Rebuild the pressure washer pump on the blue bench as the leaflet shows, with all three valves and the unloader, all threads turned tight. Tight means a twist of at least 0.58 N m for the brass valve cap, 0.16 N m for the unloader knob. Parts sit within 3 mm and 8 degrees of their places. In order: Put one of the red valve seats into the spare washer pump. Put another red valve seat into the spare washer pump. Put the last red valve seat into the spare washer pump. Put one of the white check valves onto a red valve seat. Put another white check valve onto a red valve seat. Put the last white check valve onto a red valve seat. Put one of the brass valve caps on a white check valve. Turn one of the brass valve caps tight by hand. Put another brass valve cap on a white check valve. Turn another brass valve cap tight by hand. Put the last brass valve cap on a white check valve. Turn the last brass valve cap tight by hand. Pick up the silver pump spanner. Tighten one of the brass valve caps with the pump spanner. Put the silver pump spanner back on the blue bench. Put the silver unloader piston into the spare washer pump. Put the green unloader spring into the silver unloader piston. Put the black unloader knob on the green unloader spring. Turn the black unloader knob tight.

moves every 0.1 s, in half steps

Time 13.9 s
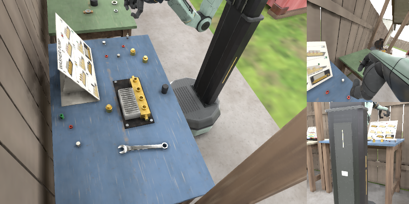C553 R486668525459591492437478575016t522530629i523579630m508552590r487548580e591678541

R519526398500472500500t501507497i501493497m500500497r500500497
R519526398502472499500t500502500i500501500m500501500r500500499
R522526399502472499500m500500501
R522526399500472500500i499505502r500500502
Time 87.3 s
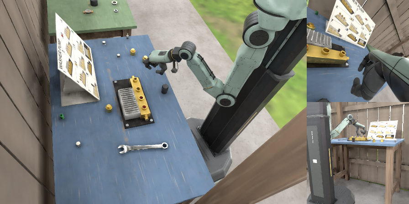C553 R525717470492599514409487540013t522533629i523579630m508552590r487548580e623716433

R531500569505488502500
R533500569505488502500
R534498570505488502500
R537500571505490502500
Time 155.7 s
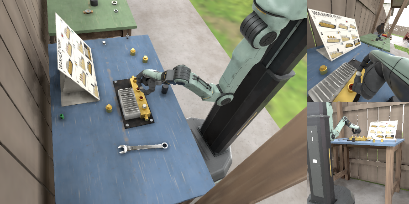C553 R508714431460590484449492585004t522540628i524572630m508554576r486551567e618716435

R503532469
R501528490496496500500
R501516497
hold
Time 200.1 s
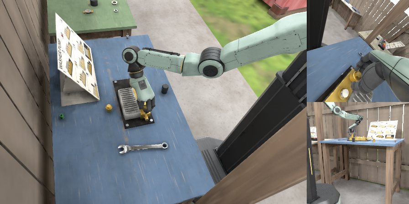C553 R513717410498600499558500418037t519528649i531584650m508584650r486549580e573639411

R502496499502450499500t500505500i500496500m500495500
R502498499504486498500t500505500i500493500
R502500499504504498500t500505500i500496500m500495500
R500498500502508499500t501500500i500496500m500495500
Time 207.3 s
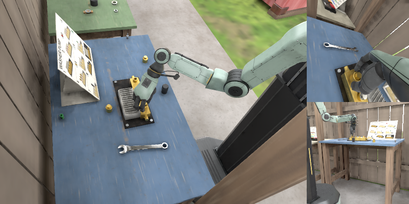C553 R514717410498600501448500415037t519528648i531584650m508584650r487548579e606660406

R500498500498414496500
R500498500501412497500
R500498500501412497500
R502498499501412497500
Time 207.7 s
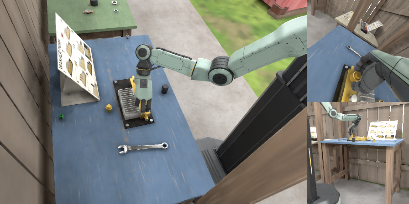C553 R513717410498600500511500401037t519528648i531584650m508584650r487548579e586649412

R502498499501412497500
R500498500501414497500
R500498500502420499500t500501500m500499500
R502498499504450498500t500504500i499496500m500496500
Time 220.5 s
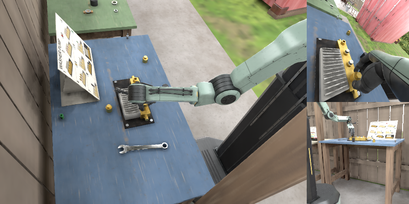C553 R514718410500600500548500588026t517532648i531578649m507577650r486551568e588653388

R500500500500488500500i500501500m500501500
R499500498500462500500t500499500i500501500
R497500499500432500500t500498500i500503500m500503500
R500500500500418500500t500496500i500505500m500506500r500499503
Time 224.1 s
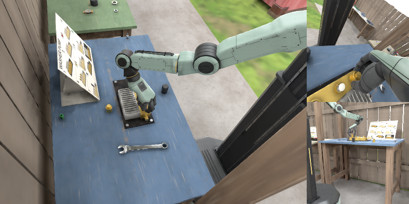C553 R513718410499600499574500433032t519531649i531583650m508581650r487549580e567634409

R503498501502508499500t500501500i500495500m500495500
R502500499502508499500m500499500
R500500500502508499500t501506499i499497499m500499499r500500499
Rt501510497i499495498m500498498r500500496
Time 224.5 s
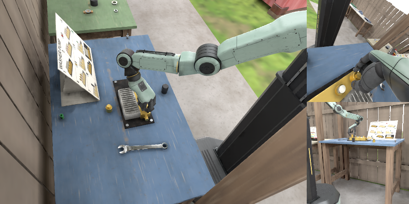C553 R514718410499600500570501428027t519532649i531577650m508578650r487549580e569636410

R500500500500502500500t501512497i499495498m500496498
Ri499494499m500495499r500500496
Rt502511498r500500497
Rr500500497
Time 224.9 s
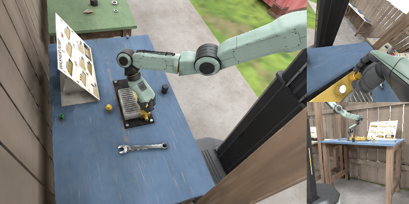C553 R514718410499600500569500428025t519533648i531577650m508578650r487549574e569636410

Rt502512497i499494498r500501497
R500500500500516500500r500501497
R500500500500552500500t502513497i499494498m500495498r500501497
R500500500500578500500r500501497
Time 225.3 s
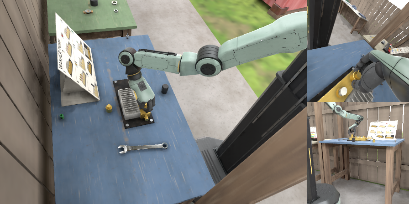C553 R513718410500600500555500417025t519533648i531577650m508577650r487550571e573639411

R500500500498586501500i499493498r500501497
R502500499499586503500
R502500499501588502500
R500500500500590500500
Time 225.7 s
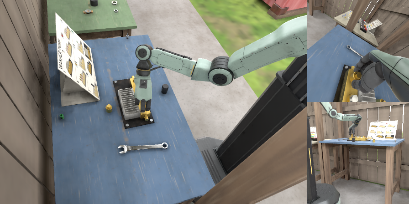C553 R514718410500600501493501400025t519533648i531577650m508577650r487551568e591652411

R500500500498588501500
R502500499499586503500
R502500499501582502500
R501500497501578502500
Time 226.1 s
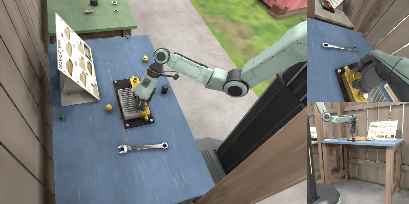C553 R514718410500600500439500421025t519533648i531577650m508578650r487551568e609662405

R499500498501572502500
R500500500501568502500
R499500498501566502500
R499500498503560501500
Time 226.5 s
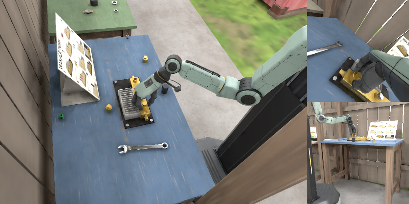C553 R514718410501600500405500470025t518533648i531577650m508577649r487551568e622666398

R499498498503556501500
R499500498501556502500t504512497m499495498r500501500
R500500500501556502500
R500498500503554501500
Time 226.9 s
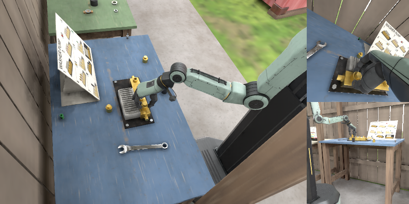C553 R514718410500600499400500507025t518533648i531577650m508577649r487551568e628667395

R499500498502554499500
R499500498502554499500
R500498500502554499500
R500500500502558499500t506512497
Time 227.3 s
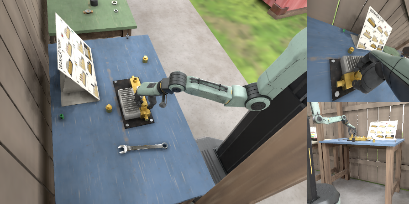C553 R514718410500600500414501551025t517534648i531577650m508577649r487552568e628667393

R497500499502560499500
R498500501502562499500
R501500502500566500500t504510498i499495499
R500500500500572500500t505512498
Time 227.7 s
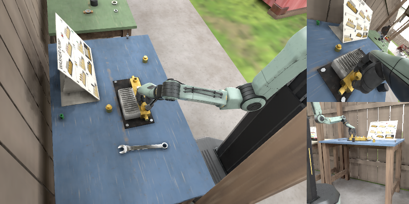C553 R514718410500600499447500585025t520533648i531576650m508577649r487552568e620665391

R500500500501578497500t504511498m500496499
R500500500501582497500t503512497i498494498
R497500499501584497500t504513497i498493498m500496499
R500500500501572497500t503511497i498494498
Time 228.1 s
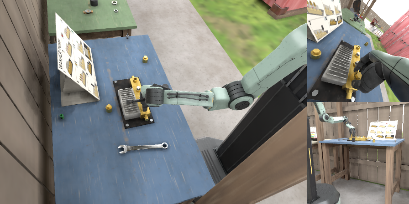C553 R514718410500600500497500600025t520533648i531577650m508578650r487552568e602660388

R500498500499540498500m500495498
R501498502t505512497
hold
hold
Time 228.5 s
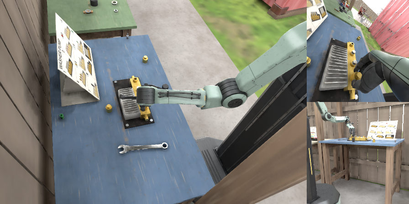C553 R513718410500600500523500597025t520533648i531576650m508578650r487552568e596657388

Rt502507499i499496500m500497499
Rt500501500i500499500m500499500
R502500499500498500500t500499500i500500499m500501500
R502498499i500501500
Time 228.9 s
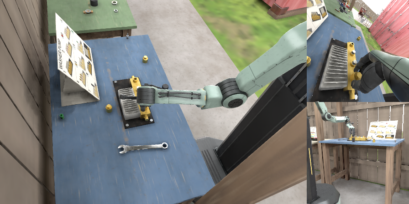C553 R514718410500600500522500598028t520532649i531578650m508579650r487552568e596657388

R500490500t500500499i500501500m500501500
R500478500t500501500i500499500
R497462499500498500500t500498500i500502499m500503500
R496452500501494502500t500494500i500507500m500507500r500499503
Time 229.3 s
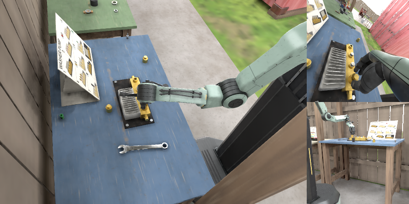C553 R513712410500600500520500598030t520531648i531579649m508581650r487552568e597657388

R488458502506482506500t500492500i500510500m500508500r500499506
R480474502508472510500t500495500r500499506
R478486501506468511500r500499506
R476492502507466512500r500499505
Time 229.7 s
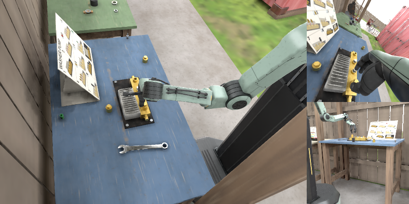C553 R509706411493600504500496600044t520524648i531588650m508588650r487550575e601659388

R474498503507466512500r500498505
R474498503506466511500r500499503
R475498505506464511500
R473500506505464509500
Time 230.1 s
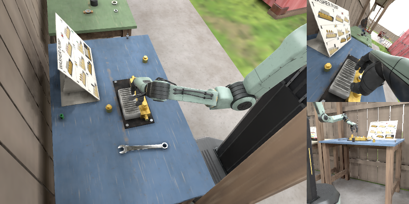C553 R502706412485599505473491596045t520524648i531588650m508588650r487548579e608662389

R472502504504464507500
R472502504506462506500
R472502504506462506500
R471502505505464504500
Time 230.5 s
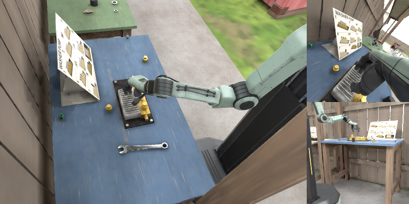C553 R496706413480598504448486584045t520524648i531588650m508588650r487549579e612663391

R472502504505464502500
R472502504507462501500
R472502504507462501500
R471504505507464501500
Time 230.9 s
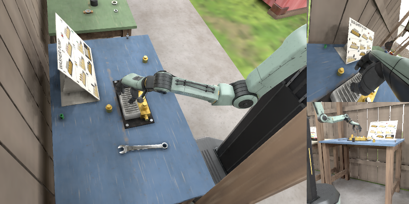C553 R490706413480598503426483565045t520524648i531588650m508588650r487549579e612663393

R471504505506464499500
R471502505504464498500
R471502505503464496500
R471504505503462496500
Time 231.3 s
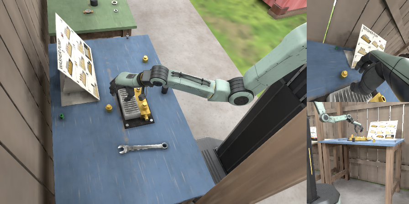C553 R483707414482598502411483542045t520524648i531588650m508588650r487549579e608662395

R471504505502462495500
R471502505501464493500
R471504505501466490500
R472506504502466487500
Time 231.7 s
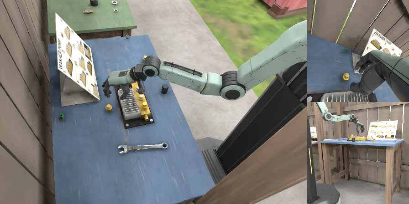C553 R477708415489599499402489516045t520524648i531588650m508588650r487549579e600659399

R472506504501466486500
R472508504502468487500
R476510502503470489500
R480514502502476492500
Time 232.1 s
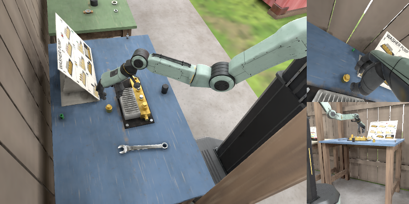C553 R472710416498600500400498492045t520524648i531588650m508588650r487549579e588652404

R488522502500486496500
R496526500499494498500
R500518500
hold
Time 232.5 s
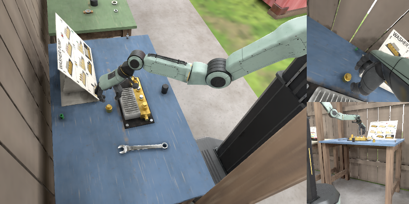C553 R471715416500600500401500487045t520524648i531588650m508588650r487549579e583649405

hold
R500504496
R498512492
R493520488
R491526484
